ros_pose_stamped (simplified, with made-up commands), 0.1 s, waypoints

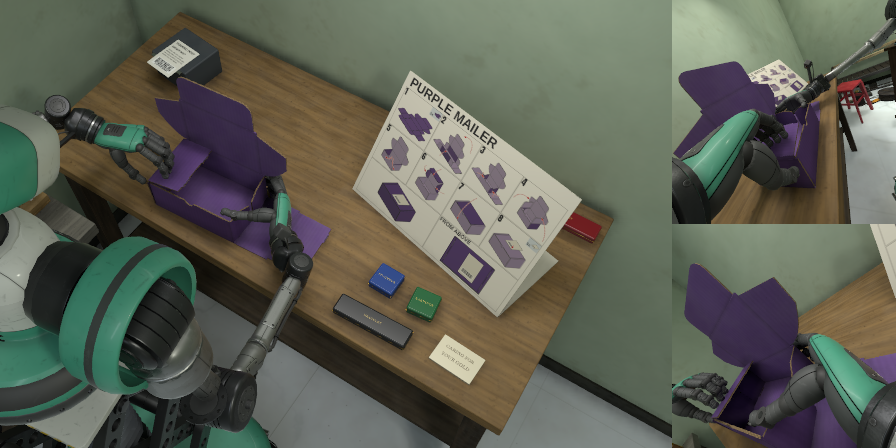R 479 -69 871, 12 99 -11, 99 -11 5, 96, tips 31 -17 120, 20 114 120, 4 111 123, -12 107 122, -28 104 102. L 428 118 893, -5 -50 -86, -30 83 -47, 48, tips 15 -16 124, 21 -78 125, 4 -79 125, -12 -79 122, -27 -82 109. Base. Camera -241 -602 2103, 50 22 -84, 41 -91 0
right_pose: {position: {x: 0.4787, y: -0.0692, z: 0.8706}, orientation: {x: -0.544, y: -0.508, z: -0.510, w: 0.432}}
right_gripper: {position: 0.0960}
right_thumb: {thumb_x: 0.0308, thumb_y: -0.0172, thumb_z: 0.1199}
right_index: {index_x: 0.0201, index_y: 0.1141, index_z: 0.1195}
right_middle: {middle_x: 0.0041, middle_y: 0.1109, middle_z: 0.1230}
right_ring: {ring_x: -0.0123, ring_y: 0.1074, ring_z: 0.1217}
right_little: {little_x: -0.0281, little_y: 0.1041, little_z: 0.1024}
left_pose: {position: {x: 0.4284, y: 0.1177, z: 0.8925}, orientation: {x: 0.141, y: -0.955, z: 0.254, w: 0.063}}
left_gripper: {position: 0.0479}
left_thumb: {thumb_x: 0.0149, thumb_y: -0.0155, thumb_z: 0.1242}
left_index: {index_x: 0.0208, index_y: -0.0782, index_z: 0.1249}
left_middle: {middle_x: 0.0041, middle_y: -0.0785, middle_z: 0.1246}
left_ring: {ring_x: -0.0125, ring_y: -0.0793, ring_z: 0.1217}
left_little: {little_x: -0.0273, little_y: -0.0817, little_z: 0.1093}
base: {forward: 0.0000, left: 0.0000, turn_left: 0.000}

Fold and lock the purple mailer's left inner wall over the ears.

right_pose: {position: {x: 0.4778, y: -0.0677, z: 0.8658}, orientation: {x: -0.538, y: -0.513, z: -0.515, w: 0.426}}
right_gripper: {position: 0.0951}
right_thumb: {thumb_x: 0.0156, thumb_y: -0.0157, thumb_z: 0.1208}
right_index: {index_x: 0.0212, index_y: 0.1120, index_z: 0.1199}
right_middle: {middle_x: 0.0041, middle_y: 0.1105, middle_z: 0.1233}
right_ring: {ring_x: -0.0125, ring_y: 0.1080, ring_z: 0.1210}
right_little: {little_x: -0.0282, little_y: 0.1058, little_z: 0.1010}
left_pose: {position: {x: 0.4374, y: 0.1103, z: 0.8847}, orientation: {x: 0.074, y: -0.971, z: 0.228, w: 0.017}}
left_gripper: {position: 0.0540}
left_thumb: {thumb_x: 0.0149, thumb_y: -0.0133, thumb_z: 0.1242}
left_index: {index_x: 0.0207, index_y: -0.0804, index_z: 0.1249}
left_middle: {middle_x: 0.0041, middle_y: -0.0835, middle_z: 0.1246}
left_ring: {ring_x: -0.0125, ring_y: -0.0815, ring_z: 0.1217}
left_little: {little_x: -0.0277, little_y: -0.0833, little_z: 0.1093}
base: {forward: 0.0003, left: 0.0006, turn_left: 0.000}
